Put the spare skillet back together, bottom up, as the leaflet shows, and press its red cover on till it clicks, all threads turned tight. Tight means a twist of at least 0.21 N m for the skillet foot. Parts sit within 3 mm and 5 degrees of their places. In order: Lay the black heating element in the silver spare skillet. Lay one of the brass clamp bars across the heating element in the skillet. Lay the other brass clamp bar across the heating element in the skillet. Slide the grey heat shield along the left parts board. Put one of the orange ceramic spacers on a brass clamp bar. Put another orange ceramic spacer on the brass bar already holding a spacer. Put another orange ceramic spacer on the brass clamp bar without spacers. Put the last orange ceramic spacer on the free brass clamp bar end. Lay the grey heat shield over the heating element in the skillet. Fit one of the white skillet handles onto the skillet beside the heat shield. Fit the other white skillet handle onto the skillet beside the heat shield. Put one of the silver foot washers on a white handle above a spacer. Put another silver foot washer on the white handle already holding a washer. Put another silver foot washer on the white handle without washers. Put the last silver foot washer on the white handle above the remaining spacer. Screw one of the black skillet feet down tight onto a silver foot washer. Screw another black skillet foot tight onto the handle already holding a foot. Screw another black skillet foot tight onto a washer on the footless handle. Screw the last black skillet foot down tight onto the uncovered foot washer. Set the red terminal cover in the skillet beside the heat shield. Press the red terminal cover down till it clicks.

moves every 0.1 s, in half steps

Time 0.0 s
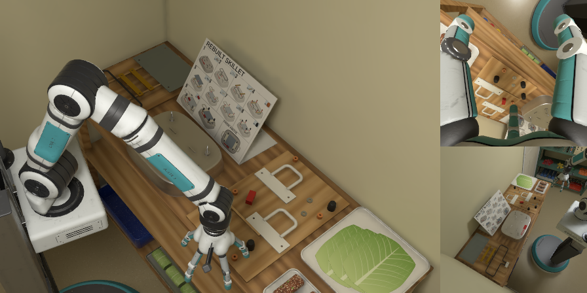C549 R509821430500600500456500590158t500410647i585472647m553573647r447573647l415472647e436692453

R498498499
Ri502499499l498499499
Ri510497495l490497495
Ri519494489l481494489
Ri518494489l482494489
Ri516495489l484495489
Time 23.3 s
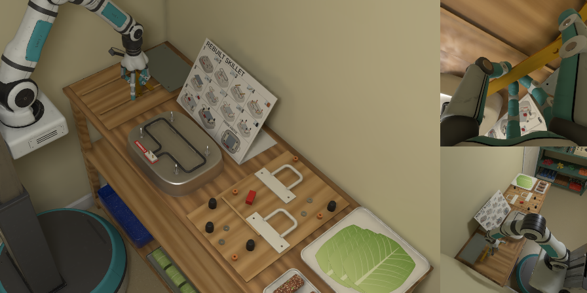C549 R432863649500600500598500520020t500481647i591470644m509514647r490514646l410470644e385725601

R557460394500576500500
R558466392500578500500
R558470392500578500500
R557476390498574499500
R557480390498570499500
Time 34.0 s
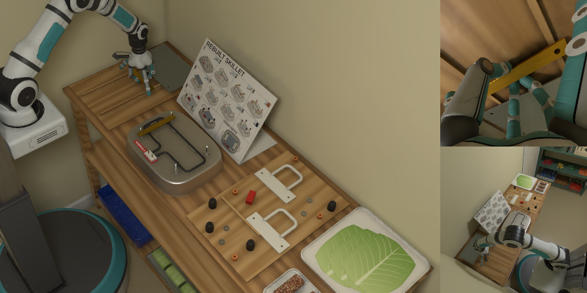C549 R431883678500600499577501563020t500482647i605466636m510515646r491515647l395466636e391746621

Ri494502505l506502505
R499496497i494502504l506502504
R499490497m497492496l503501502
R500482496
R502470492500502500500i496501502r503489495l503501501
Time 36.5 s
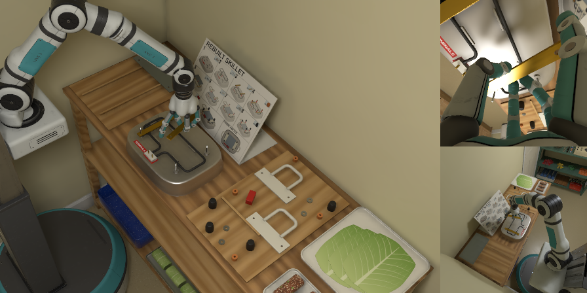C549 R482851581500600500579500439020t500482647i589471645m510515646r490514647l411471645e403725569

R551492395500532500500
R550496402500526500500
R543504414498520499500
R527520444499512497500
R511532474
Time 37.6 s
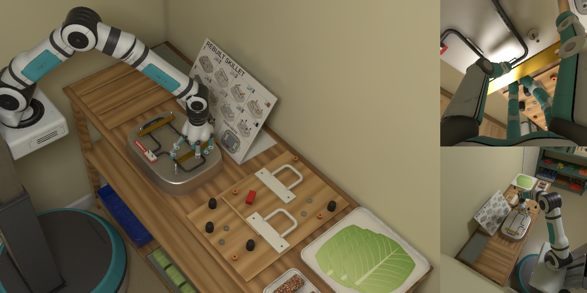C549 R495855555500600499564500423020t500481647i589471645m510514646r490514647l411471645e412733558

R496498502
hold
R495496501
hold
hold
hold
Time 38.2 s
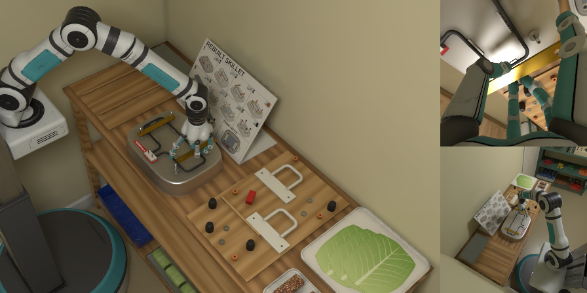C549 R494855556500600499564500423020t500481647i589471645m510514646r490514647l411471645e412732559

R490504501499500502500
R480512502500500504500m500492496r501488494
R477514503500500504500
R483512501498498503500
R490510501
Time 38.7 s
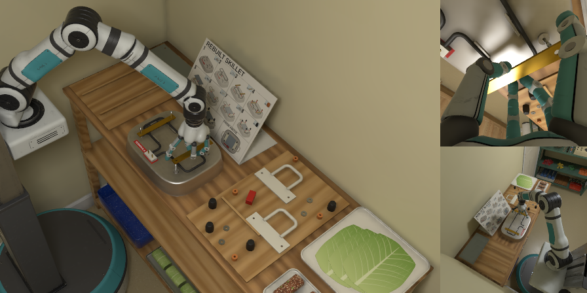C549 R490859556497600498564501423020t500481647i589471645m510514646r489513647l411471645e412733559

R495510501
R496508500
R498506499t500513493r502490496
R498506499
R498506499
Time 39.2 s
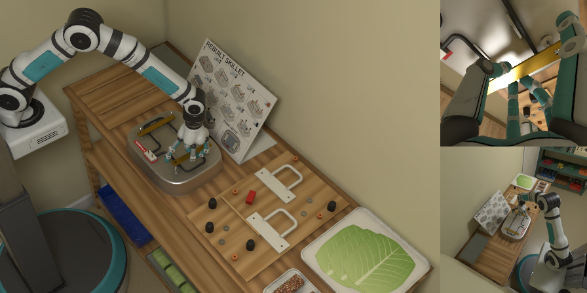C549 R490862556497600498564501424020t500481647i589471645m511514645r489514647l411471645e413734559

hold
hold
hold
R497508501
R497518501
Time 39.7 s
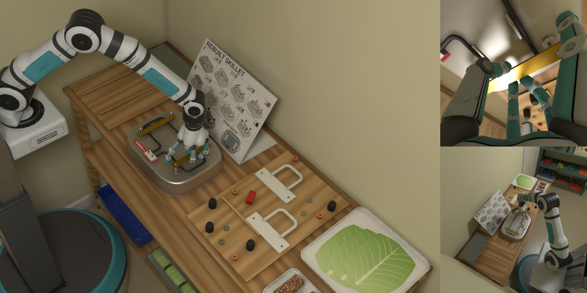C549 R490864556496600498564501424020t500481647i589471645m511514645r489514647l411471645e414735559

R497522501t500514493m501492498r502489495
R498522499
R498520499
R498516499t500510495m500494498r502492497
R497510501t500504498m500498499r500497499
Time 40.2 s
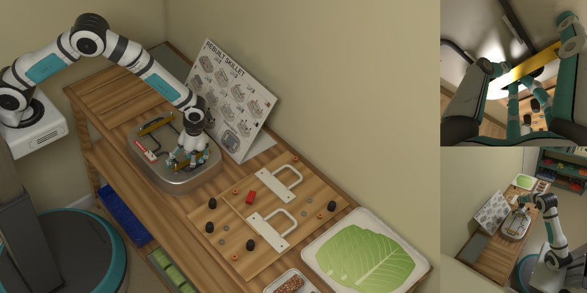C549 R490870556496600498564501424020t500481647i589471645m511514646r489513647l411471645e417738559

Rt500499500m500500499r500501500
Rm501501500r499501500
Rt500500499m501501500r499501500
Rt500500499m502502500r498502500
Rt500498499i502500499m503504500r497504500l498500499
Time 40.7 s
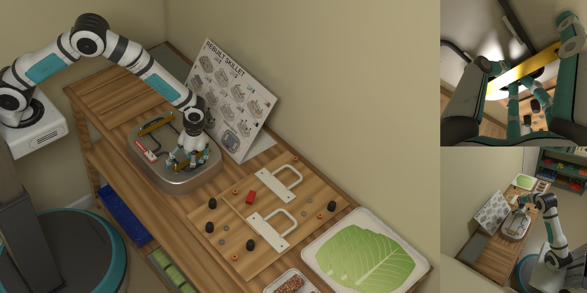C549 R490870556497600498564501424023t500479647i589471645m511515645r489514646l411471645e417738559

Rt500496500m505505501r496506501
Rm505506501r495506501
Rt500498500m505506502r495506502
Rr495506502
Rm503505502
hold
Rm503505503r497506503
hold
R499498497m503505503
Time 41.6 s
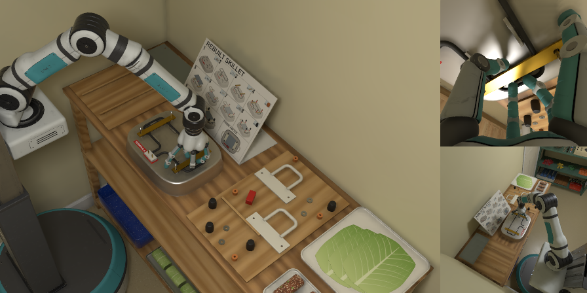C549 R490870557497600498564501424031t500475647i591471644m514518645r486518646l410471644e417738559

R499484497r497506503
R498466496t500498500i506498497m505507502r496508502l494498497
R497440498t500495500i514495492m503505500r497504499l486495492
R498420499t500492500i515495490m504506499r497504498l486495491
R499406502t500490500i512496491m504506499r496505498l488496492
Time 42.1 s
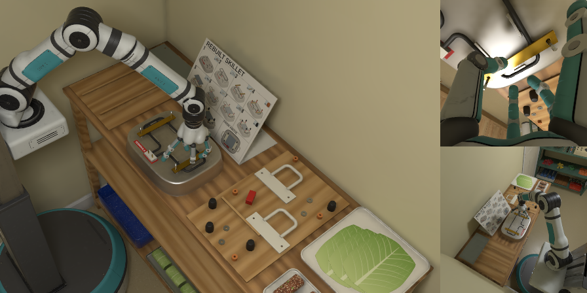C549 R490858556497600498564501424046t500471647i602467638m519526647r481526647l399467638e412732559

R498400503t500489499i510497492m505508499r495507499l490497493
R496402511501494503500t500489500m506509500r494508500
R493406524501488503500t500489500i505498496m507510500r493509500l495498496
R488416547500486500500t500489500m507510500r493510500
R484430565500484500500t500488500m507510500r493510500
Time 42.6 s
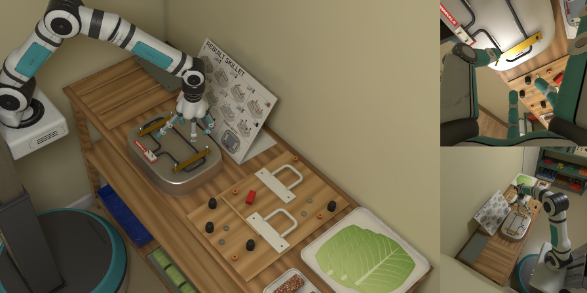C549 R489832562497600498570501428077t500454647i613463629m528539647r473537647l388463630e400722562

R479444578501480503500t500488500m507510500r493510500l499500499
R479456585502478501500t500489500m507510500r493510500
R479466590500476500500t500489500m507510500r493510500
R476474591502476501500t500489500m507509500r493510500
R477480593502474501500t500489500m507509500r493509500
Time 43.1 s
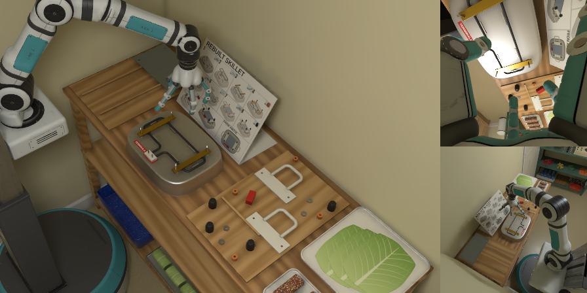C549 R483821586496600498583502445113t500436647i613463629m538553647r463552647l389464631e393719570

R478486594502472501500t500489500m507509500r493509500
R477490596502472501500t500489500m507510500r493509500
R478494594502472501500t500488500m507510500r493510500
R478498592502470501500t500487500m507510500r493510500
R479502590502470501500t500489500m506508500r493509500
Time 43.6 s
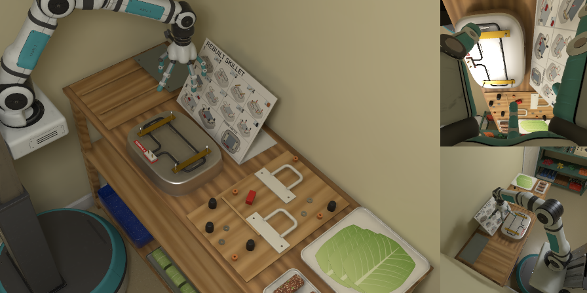C549 R478819613496600497595503470150t500417647i613463629m549568647r452566647l389464631e392719579

R477504589502472501500t500493500r495507500
R478508587502472504500m502502500
R481508586503470502500r500501500
R481512586502470501500
R478514587502470501500
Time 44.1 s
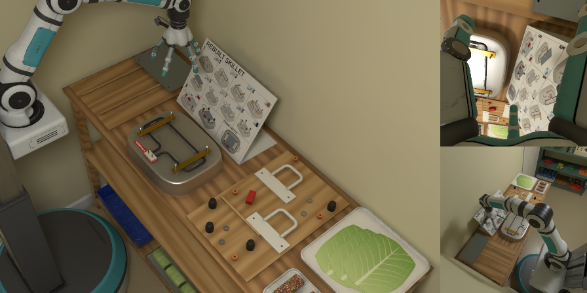C549 R472821639495600496600505499158t500410647i613463629m553573647r447573647l389464631e394724589

R478518587502470501500
R478520587502472501500
R480522588503472502500
R480526588503472502500
R479532585502472501500
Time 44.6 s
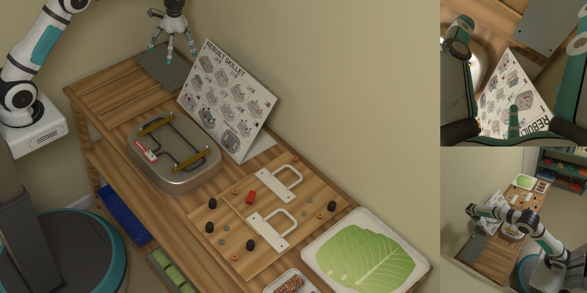C549 R467828664495600496596506526158t500410647i613463629m553573647r447573647l389464631e397733603

R480534584502472501500
R482536580502474501500
R481542578502478501500
R481550578503478502500
R482558573504478500500
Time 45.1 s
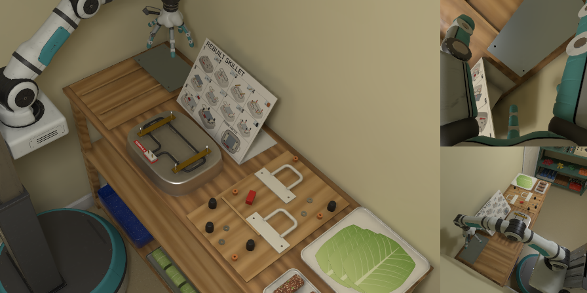C549 R461840688494600495587507549158t500410647i613463629m553573647r447573647l389464631e400749617

R484566565503480499500
R487574553502482501500
R490584540502484501500
R494588522503490499500
R499588506503494499500
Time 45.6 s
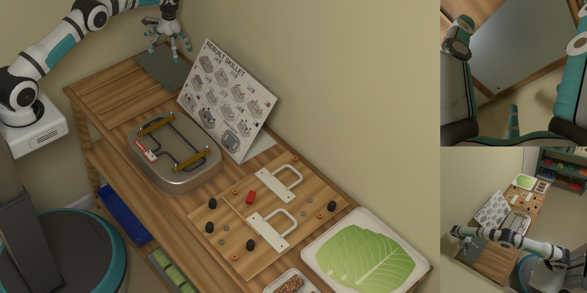C549 R458862702494600495578507562158t500410647i613463629m553573647r447573647l389464631e401770628

R501574498
R499556497
R499528497
hold
hold
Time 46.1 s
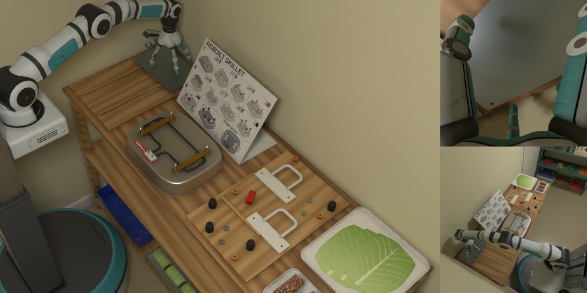C549 R459875702494600496577507563158t500410647i613463629m553573647r447573647l389464631e403777629

hold
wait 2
R499498495
R500496493
R501496494
hold
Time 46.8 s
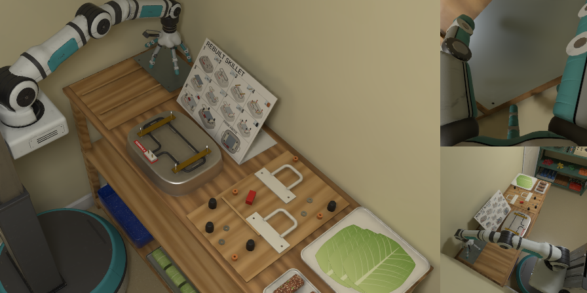C549 R459875702494600496577507563158t500410647i613463629m553573647r447573647l389464631e403777629

hold
hold
R509514505497500501500
R516530512
R509534508
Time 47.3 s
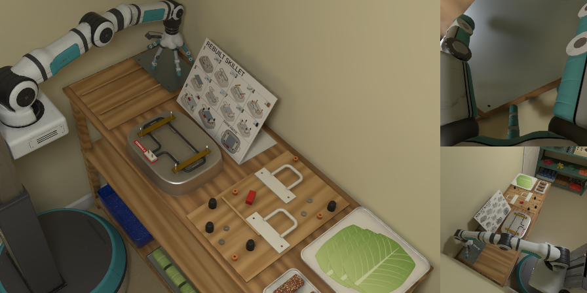C549 R461879704494600494577508563158t500410647i613463629m553573647r447573647l389464631e404786630

R503524499500500500500
R495510492
R489502487
R484496484
R476498478
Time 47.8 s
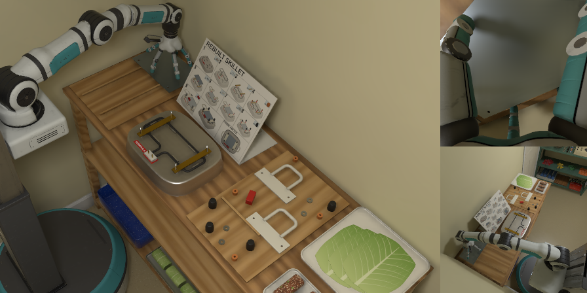C549 R459882701494600495577508563158t500410647i613463629m553574647r447574647l389464631e403784630

R470496473
R464496467m499499500r500498500
R455498462
R450498456m499498500
R442496449
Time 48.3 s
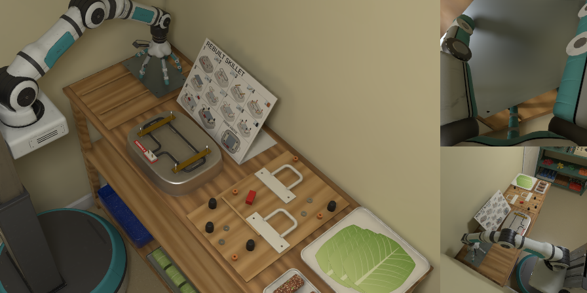C549 R448882693494600495577508563158t500410647i613463629m553574646r447574646l389464631e399765627

R435496442
R430496437r500498501
R430498437
R429498439
R429498439m500498501r500497501
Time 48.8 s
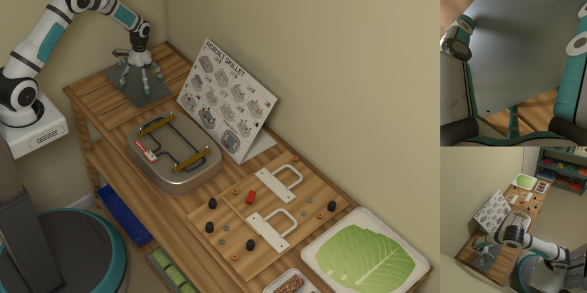C549 R430882678494600495577508563158t500410647i613463629m552573646r447574646l389464631e392747622

R432498438
R432500438
R429500439r501498501
R429498439m500497501
R431498440r501498501
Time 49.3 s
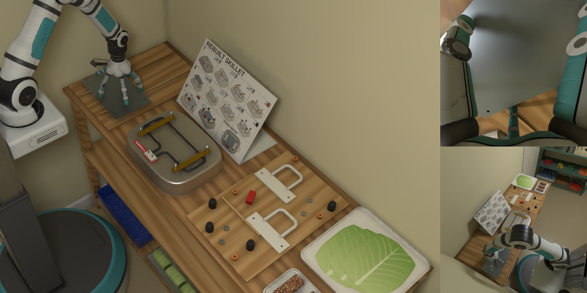C549 R408882660494600495577508563158t500410647i613463629m553573646r447573647l389464631e383735616

R435498442
R442498449
R448498455
R456498460
R466498468
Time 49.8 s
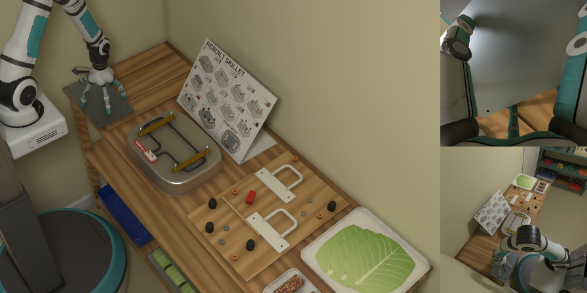C549 R394882647494600495577508563158t500410647i613463629m553572647r447572647l389464631e377728612

R481498481
R495498492m500499500
hold
R499498497
R499496497m500501500r500501499
R499486497
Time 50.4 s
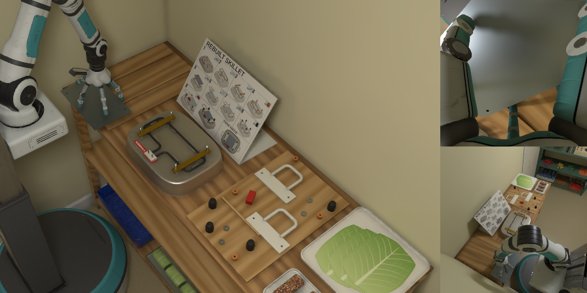C549 R392882646494600494577508563158t500410647i613463629m553572647r447572647l389464631e376727611

R501472498t500501500m498499500r501500500
R501454498501500498500t500505500m496496500r503497500
R499440497504500498500t500508500m494493500r505494500
R499426497505500496500t500510500m494492500r506492500
R499418497506500494500t500510500m494492500r506491500
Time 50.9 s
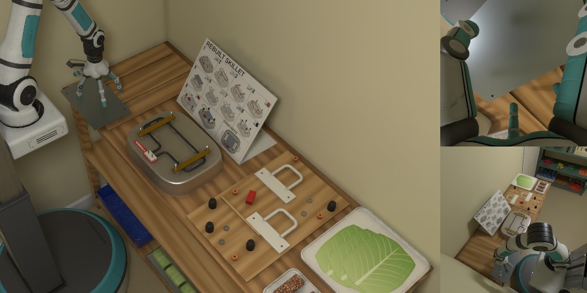C549 R392868646496600497577505563146t500418647i613463629m547565647r452566647l389464631e370718601

R499422497506500494500t500508500m494492500r506491500
R499436497503500495500t500506500m494491500r506491500
R499464497t500505500m494491500r506491500
R499490497500500500500t500506500m494491500r507491500
Rt500507500m493491500r507491500
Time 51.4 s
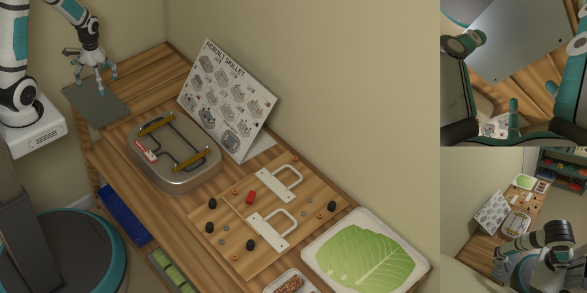C549 R392855646500600500577500563118t500430647i613463629m538552647r462553647l389464631e363712590

Rt500508500m493491500r507491500
Rt500508500m493491500r507491500
Rt500508500m493491500r507491500
Rt500508500m493491500r507490500
Rt500508500m493490500r507490500
